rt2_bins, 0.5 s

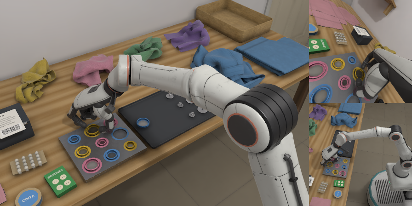R 755 -12 800, 0 1 -100, 91 41 0, 27, tips 23 34 155, 24 100 156, 9 64 89, -14 61 80, -31 60 72. Camera 138 383 1529, 50 -57 -65, -74 -67 2

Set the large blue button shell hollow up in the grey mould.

0 106 95 152 128 128 117 201 128 127 129 128 130 129 128 126 139 128 126 135 128 126 134
